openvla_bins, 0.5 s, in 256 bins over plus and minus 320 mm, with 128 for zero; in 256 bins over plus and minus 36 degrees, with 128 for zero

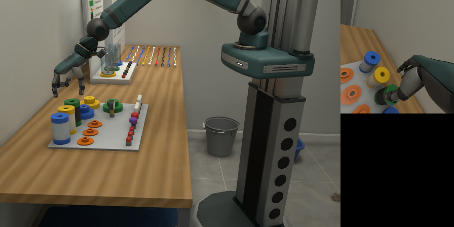R -348 -71 1174, -3 93 37, -93 11 -36, 45, tips 15 6 124, 15 88 126, 6 43 74. Base. Camera 518, 3 -93 -37

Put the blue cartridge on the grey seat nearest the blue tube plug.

127 145 96 129 108 119 120 128 128 128 128 128 128 128 128 128 128 128 128
